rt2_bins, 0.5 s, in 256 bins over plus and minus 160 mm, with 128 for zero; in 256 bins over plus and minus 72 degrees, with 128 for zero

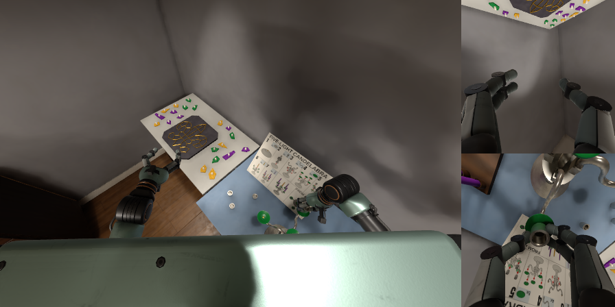R 269 -333 999, -2 2 -100, 23 97 2, 19, tips 0 -18 145, 12 19 146, -12 18 146. L 450 243 1177, 96 -8 -25, 13 98 17, 68, tips 0 43 146, 12 -41 147, -12 -42 147. Base. Camera 120 -2 1683, 54 -1 -84, -2 -100 0

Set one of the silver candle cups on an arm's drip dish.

0 126 129 128 125 129 23 246 128 128 128 128 128 128 128 128 128 128 128 128 128 128 128 118 128 128 128 128 128 128 128 128 128 128 128 128
